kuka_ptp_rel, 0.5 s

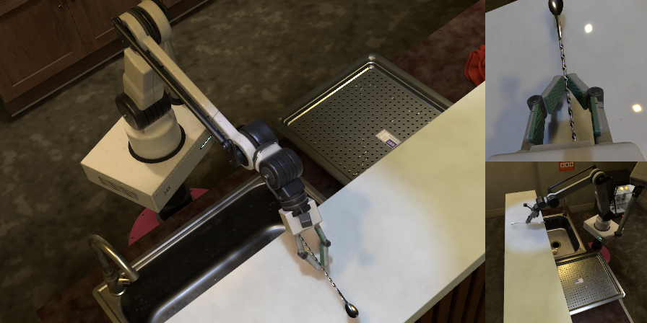R joints 18 25 109 -10 53 -163, 805 -285 532, 53 -32 -79, -52 -86 0, 6. Torso joints 264. Camera 1257 -974 1941, -43 47 -77, 84 53 -14

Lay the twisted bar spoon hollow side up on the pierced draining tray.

PTP_REL {A1 -0.98, A2 -1.71, A3 -2.36, A4 -0.73, A5 0.19, A6 1.21}
GRIP(0.1)
